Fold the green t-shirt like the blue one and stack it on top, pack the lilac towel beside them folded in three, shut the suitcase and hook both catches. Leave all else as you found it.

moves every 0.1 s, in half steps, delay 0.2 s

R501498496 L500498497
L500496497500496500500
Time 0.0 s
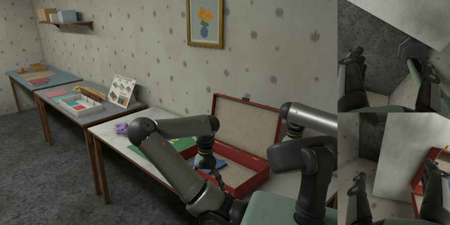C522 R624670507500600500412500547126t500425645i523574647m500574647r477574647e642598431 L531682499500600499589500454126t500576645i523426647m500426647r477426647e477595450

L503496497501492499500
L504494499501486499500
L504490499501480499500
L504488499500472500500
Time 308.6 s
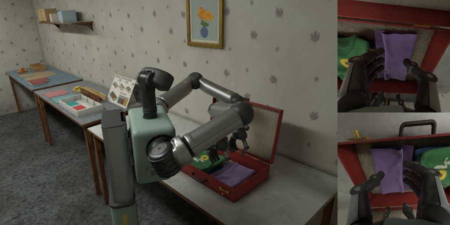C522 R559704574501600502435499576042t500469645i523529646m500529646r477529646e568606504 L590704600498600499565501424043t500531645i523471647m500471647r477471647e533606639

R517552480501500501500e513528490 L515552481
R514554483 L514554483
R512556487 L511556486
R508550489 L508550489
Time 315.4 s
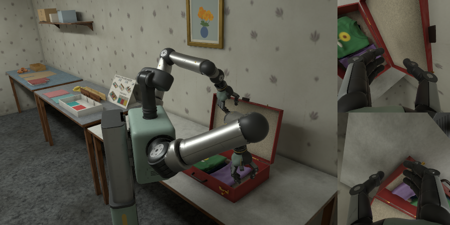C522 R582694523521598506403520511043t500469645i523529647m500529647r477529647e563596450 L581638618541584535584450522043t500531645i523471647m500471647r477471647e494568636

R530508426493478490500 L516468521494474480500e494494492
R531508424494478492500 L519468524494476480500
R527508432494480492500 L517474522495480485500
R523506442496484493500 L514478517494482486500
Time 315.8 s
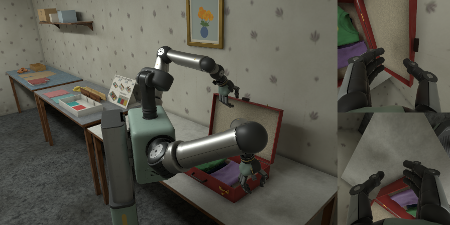C522 R589696507526596506404526494043t500469645i523529647m500529647r477529647e558600435 L584630623546580540570440539043t500531645i523471647m500471647r477471647e491565634

R518506456497488494500 L510484513497486489500
R512504467497490494500 L506488511498490493500
R505502480 L502494507499494496500
L500498503
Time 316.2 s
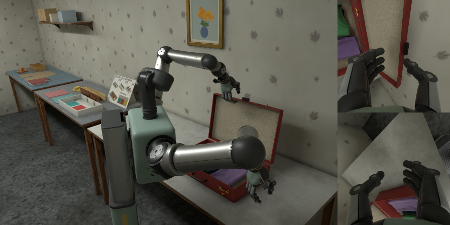C522 R594698496530595507406531483043t500469645i523529647m500529647r477529647e553604425 L587627626547577543560436548043t500531645i523471647m500471647r477471647e492565634

L499498501
hold
hold
hold
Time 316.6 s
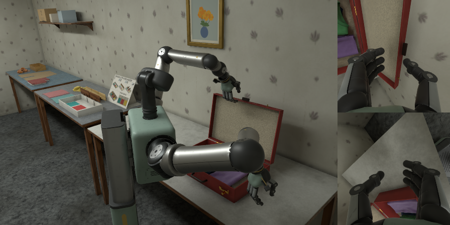C522 R594698495530595507406531483043t500469645i523529647m500529647r477529647e552605424 L588626626547577543559436549043t500531645i523471647m500471647r477471647e492565634

R499498501
R499498504 L496500501
hold
L497498503
hold
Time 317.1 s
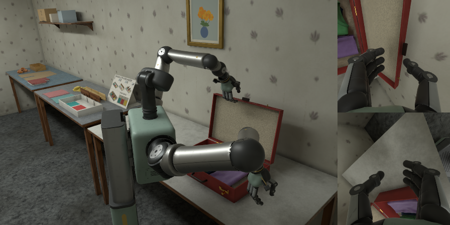C522 R594698496530595507406531483043t500469645i523529647m500529647r477529647e553605425 L588627626548577543559436549043t500531645i523471647m500471647r477471647e492566634

R497498500
L499500501t500502500i500498500m500498500r500498500
L504502507t500505500i500494500m500494500r500494500
L512504511499500501500t500506500r500493500
L520506517
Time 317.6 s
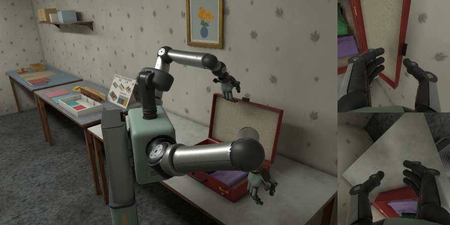C522 R594698496530595507406531483043t500469645i523529647m500529647r477529647e553605425 L588626627548577543559436549044t500532645i523470647m500470647r477470647e492566634

L524510521497500503500
L529516525497498503500
L533520526497498503500
L533524526497500503500t500501500
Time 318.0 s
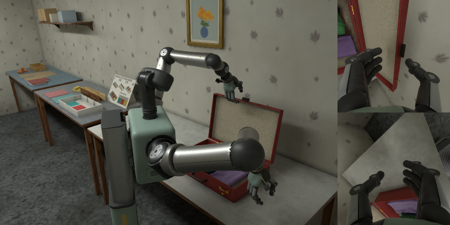C522 R594698496530595507406531483043t500469645i523529647m500529647r477529647e553605425 L593628630546578542560438550054t500537645i523465647m500465647r477464647e497568635

L530524526496500501500
L529526528496500501500e526514502
L526528525496500504500
L522532521496500504500
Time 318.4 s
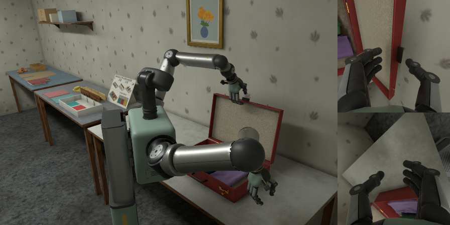C522 R594698496530595507406531483043t500469645i523529647m500529647r477529647e553605425 L601634636544581540561441552055t500537645i523465647m500465647r477464647e502571636

L516536515496500504500
L507534510496500504500
L500530503497500503500
L496524499497500503500
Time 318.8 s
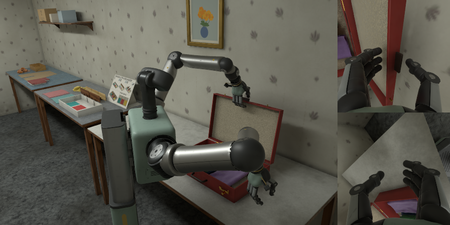C522 R594698496530595507406531483043t500469645i523529647m500529647r477529647e553604425 L605642640541583537564445554055t500537645i523465647m500465647r477464647e507575637

L496514499
hold
hold
hold
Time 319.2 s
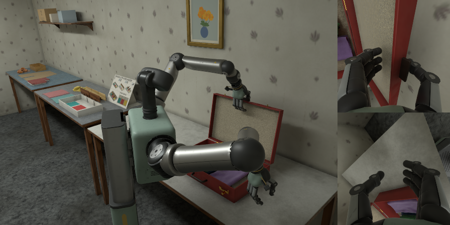C522 R594698496530595507406531483043t500469645i523529647m500529647r477529647e553604425 L605646640539585536565447555055t500537645i523465647m500465647r477464647e508576638

L496498499t500497500i500503500m500504500r500503500
Lt500494500i500507500m500507500r500507500
L494496497t500490500i500510500m500510500r500510500
L491494497t500489500i500506500m500506500r500511500
L493494496t500495500i500506500m500507500r500506500
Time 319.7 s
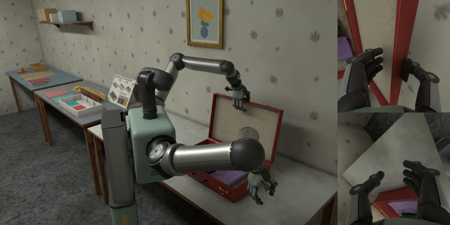C522 R594698496530595507406531483043t500469645i523529647m500529647r477529647e553604425 L605646640539585536565447555045t500533645i523470647m500471647r477469647e508576638

L493496496t500499499i500501499m500502499r500501499
L491496495t500497499i500502499m500503499r500500499
L490494493t500493498i500503499m500503499r500502499
L486492489t500491498i500504499m500503499r500503499
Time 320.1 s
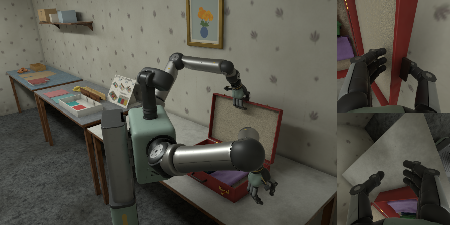C522 R594698496530595507406531483043t500469645i523529647m500529647r477529647e553604425 L604645639539585536565447555036t500530645i523475646m500476647r477475646e507576638

L480492486t500491498i500504499m500504499r500504499
L476490482501500499500t500493498i500504499m500504499
L473490479t500494499i500503500r500503500
L468492475501500499500t500495499i500503500m500503500r500503500
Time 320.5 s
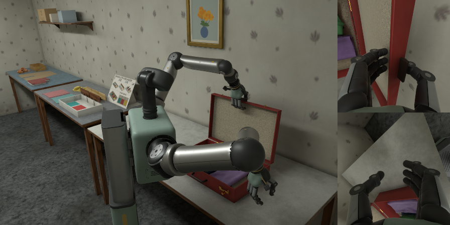C522 R594698496530595507406531483043t500469645i523529647m500529647r477529647e553604425 L601644636539584536564447555025t500523643i523479645m500480646r477478645e505574638

L465494472t500503502i500497501m500496501r500498501e484488496
L464496471501500499500t500505502m500496501e484488496
L464498471503500497500t500505502i500497501e486490497
L463498470e487492499
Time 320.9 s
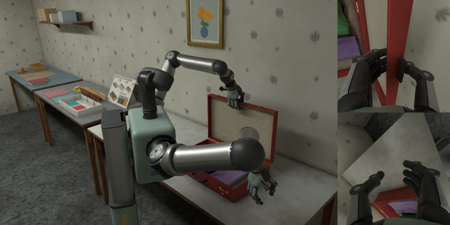C522 R594698496530595507406531483043t500469645i523529647m500529647r477529647e553604425 L594643630540584537564445554026t500523645i523479646m500479646r477479646e501572638

L463498470501500499500t500501501e487492496
L463500470501500499500e489492495
L464500471503500497500e489490495
L464500471503500497500t500498499
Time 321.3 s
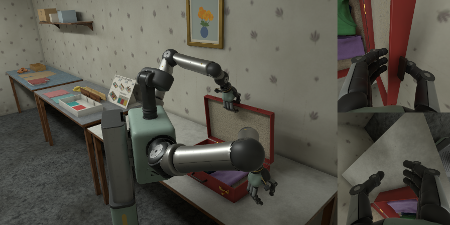C522 R594698496530595507406531483043t500469645i523529647m500529647r477529647e553605425 L586643624542582538563443553031t500527646i523478647m500478646r477477646e497570637

L464502471503500497500
L464506471503500497500t500497499
L464508471501500496500
L467510474
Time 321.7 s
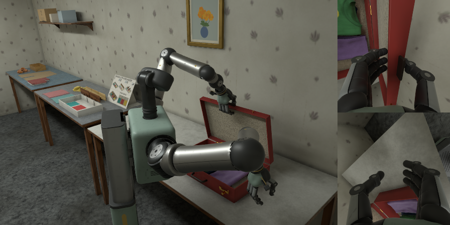C522 R594698496530595507406531483043t500469645i523529647m500529647r477529647e553604425 L579644618544580540561440552030t500526645i523478647m500478646r477477646e495568636

L471510478501500499500t500498499
L477508483t500498499
L480506486501500499500
L486506489
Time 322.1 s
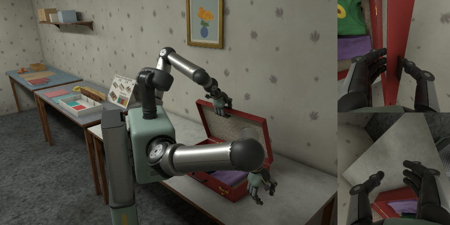C522 R594698496530595507406531483043t500469645i523529647m500529647r477529647e553604425 L574646613546579541560439551029t500524645i523478647m500478646r477477646e495567634

L489504492t500499500
L493502496500500500500
hold
Lt500501500
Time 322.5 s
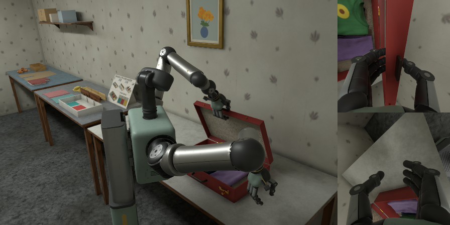C522 R594698496530595507406531483043t500469645i523529647m500529647r477529647e553604425 L572647611546578542560438551028t500524645i523478647m500478646r477477646e495566633

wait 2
L500498500 B499500501
L503498500 B498499502
L506498500500502500500 B497498504
L510498498e507498493 B496497506
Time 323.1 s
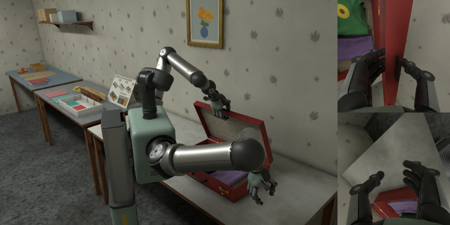C522 R594698496530595507406531483043t500469645i523529647m500529647r477529647e553604425 L572647611546578542560438551029t500524645i523478647m500478646r477477646e494566633

L516500498500504500500 B494496507
L520498497 B493496509
L521498495501504499500 B492495510
L525498497501506499500 B491495512
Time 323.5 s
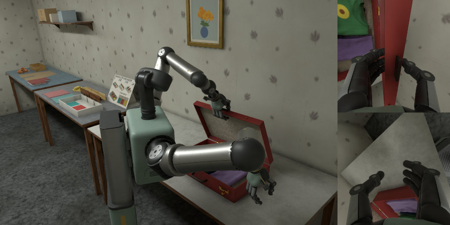C522 R593698497530595507407531481043t500469645i523529647m500529647r477529647e553604425 L572647611546579542560438551029t500524645i523478647m500478646r477477646e492566631

L528498497500506500500 B490494513
L531498497500506500500 B489493514
L532500495499506499500 B488493515
L537500494499506499500 B487493516
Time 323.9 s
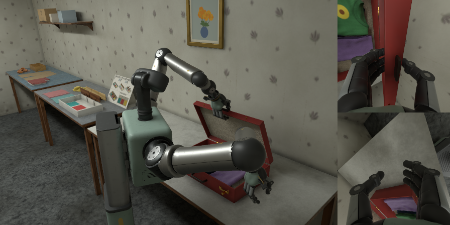C522 R590698499530595508408531477043t500469645i523529647m500529647r477529647e554604425 L572647611546578542560438550029t500524645i523478647m500478646r477477646e488567628

L538498495500506500500 B487492517
L538498495500506500500 B487491517
L539498494501508499500 B486491518
L541500492501508499500e524504487 B486492518
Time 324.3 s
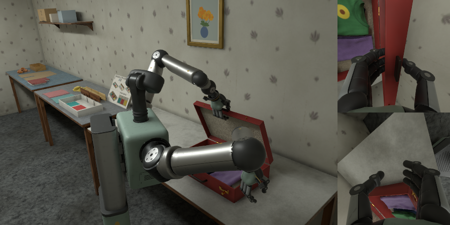C522 R587698501529595510409531472043t500469645i523529647m500529647r477529647e554604425 L572647611545579542560438551029t500524645i523478647m500478646r477477646e483569623

L541498495500508500500e525504485 B486492518
L541498495499508499500e525508488 B486491518
L541500495499508499500 B486491518
L539498494501506499500 B486492518
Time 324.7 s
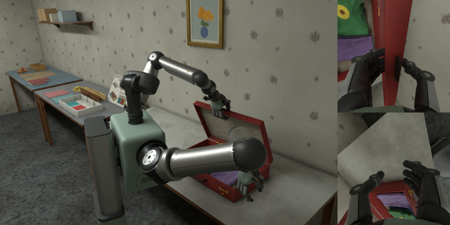C522 R583698502529595511411531467043t500469645i523529647m500529647r477529647e554604426 L572647611546579542560438551029t500524645i523478647m500478646r477477646e478570617

L538498495501506499500 B486492517
L535498495500506500500 B487492517
L534498494500506500500 B488492516
L534500496499506499500 B488493515
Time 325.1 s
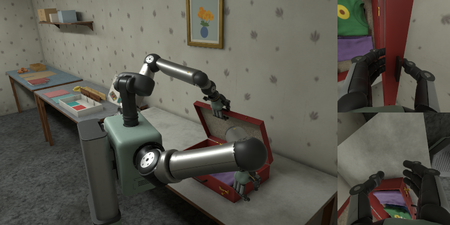C522 R580698504528595513412531463043t500469645i523529647m500529647r477529647e555604426 L571647611545578542560438551029t500524645i523478647m500478646r477477646e474572611

L531500497499506499500 B489493513
L525498497501506499500 B490494512
L525498497501506499500 B491495512
L521498498 B492496510
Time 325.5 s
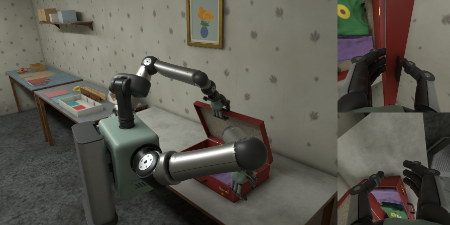C522 R577698505528595514414531459043t500469645i523529647m500529647r477529647e555604426 L571647611546578542560438551029t500524645i523478647m500478646r477477646e471573605

L517500500500504500500 B493496509
L513500498 B495496507
L510498498 B496497506
L507498498 B497498504
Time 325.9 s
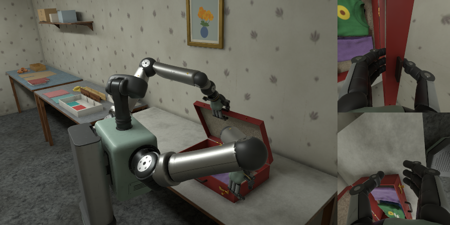C522 R575698506527595515415531457043t500469645i523529647m500529647r477529647e555604426 L571647611546578542560438551029t500525645i523478647m500478646r477477646e469575602

L503498500499502499500
hold
L499498501 B499500501
hold
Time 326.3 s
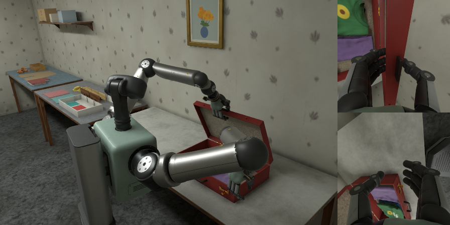C522 R574698506527595515416531456043t500469645i523529647m500529647r477529647e555604426 L571647611546578542560438551029t500525645i523478647m500478646r477477646e469575602

L501498499 B498499503
L504498499500502500500 B497498504
L507500498 B496497504
L508498497500502500500 B496497505
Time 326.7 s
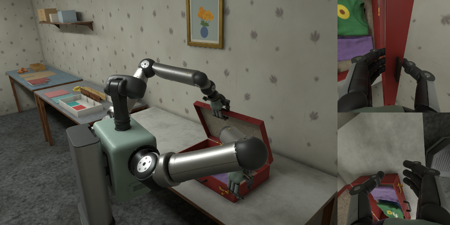C522 R574698507527595515416531455043t500469645i523529647m500529647r477529647e555604426 L571647611546578542560438551029t500525645i523478647m500478646r477477646e468575601

L511498497 B496497506
L514500500500502500500 B495497507
L517500500500504500500 B494497507
L516496498 B493496508
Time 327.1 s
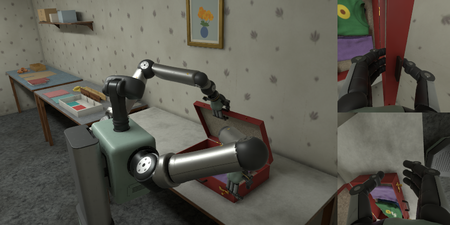C522 R573698507527595516417531454043t500469645i523529647m500529647r477529647e556604426 L571647611545579542560438551029t500525645i523478647m500478646r477477646e468576598

L515496495501504499500 B493496509
L518498495501504499500 B493496509
L521500498500504500500 B492495510
L523500500500504500500 B492495510
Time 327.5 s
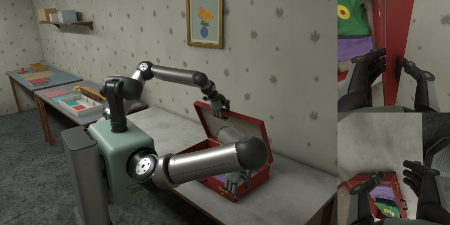C522 R570698507526595517418531452043t500469645i523529647m500529647r477529647e556604426 L571647611546578542560438551029t500525645i523478647m500478646r477477646e466577594

L524498495500504500500 B492495511
L524498495499504499500 B491495511
L523498497499506499500 B491494512
L523498497 B491494512
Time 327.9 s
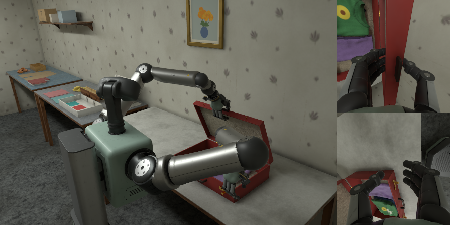C522 R568698508526595517420531449043t500469645i523529647m500529647r477529647e556604427 L571647611545579542560438551029t500525645i523478647m500478646r477477646e465580590

L525498497501504499500 B491495512
L527500495500506500500 B491495511
L524498498500506500500 B491494511
L524498498501504499500 B490494512
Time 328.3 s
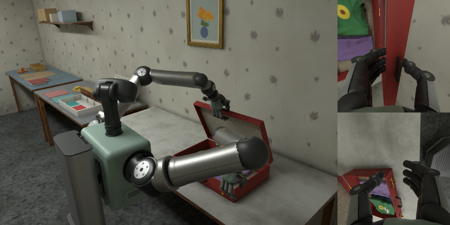C522 R566698508525595518421531446043t500469645i523529647m500529647r477529647e556604427 L571647611546579542560438551029t500525645i523478647m500478646r477477646e464582584

L524498495500504500500 B490495512
L521498495500504500500 B491495511
L521498498501504499500 B492495511
L524500498499504499500 B492495511
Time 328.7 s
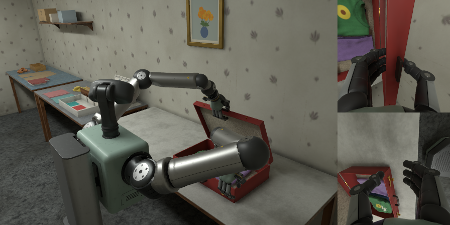C522 R563698509524595519423531444043t500469645i523529647m500529647r477529647e556604427 L571647611545579542560438551029t500525645i523478647m500478646r477477646e463585578

L523500497499504499500 B492495511
L520498497501504499500 B492495510
L517496497501504499500 B492495509
L515498495500504500500 B493496509
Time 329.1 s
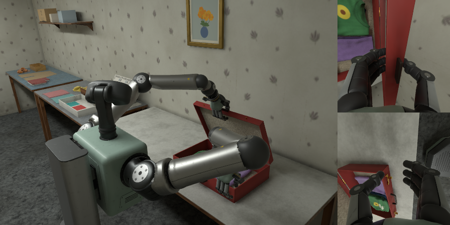C522 R561698509524595520425531441043t500469645i523529647m500529647r477529647e557604427 L571647611546578542559438551029t500525645i523478647m500478646r477477646e463587573

L516498498500504500500 B494496508
L514500500 B494496507
L514500500500502500500 B494497507
L511498497500502500500 B495498506
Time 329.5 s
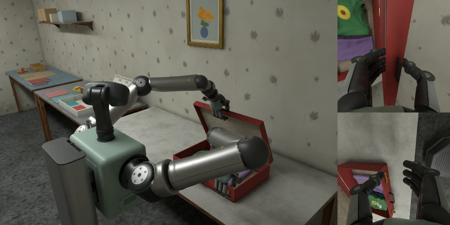C522 R559698509523595520427531439043t500469645i523529647m500529647r477529647e557604427 L571647611546578542559438551029t500525645i523478647m500478646r477477646e463590568

L507498496 B496498505
L504498499500502500500 B497498505
L503498500 B498498504
L503500500 B498498502
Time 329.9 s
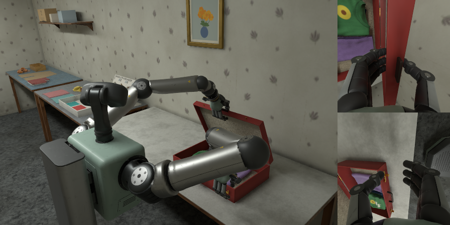C522 R557698510523595521428531438043t500469645i523529647m500529647r477529647e557604428 L571647611545579542559438551029t500525645i523478647m500478646r477477646e463592565

B499499501
hold
hold
L494498503
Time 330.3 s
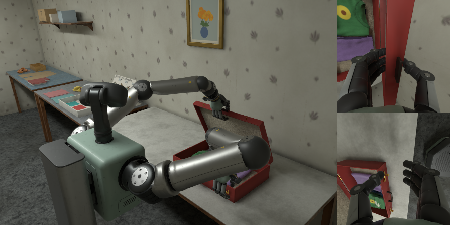C522 R557698509523595521428531438043t500469645i523529647m500529647r477529647e557604428 L571647611545579542560438551029t500525645i523478647m500478646r477477646e464593564

hold
hold
R497500500500498497500 L493500496t500501500i500498500m500498500r500498500
R496500504499494496500 L487502493t500505500i500495500m500494500r500495500
